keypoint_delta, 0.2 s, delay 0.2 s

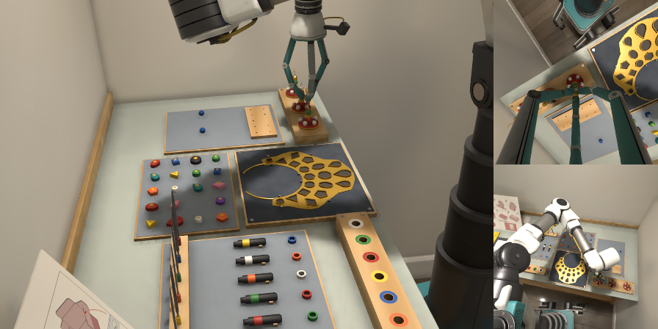R 122 556 1203, 1 100 0, -81 0 -59, 7, tips 0 -8 199, 9 5 199, -9 5 199. Base. Camera 658, -2 53 85, 100 4 0

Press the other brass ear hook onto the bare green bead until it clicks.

R505511501493501496504500503t500512496i483492493m516491493 B500500500
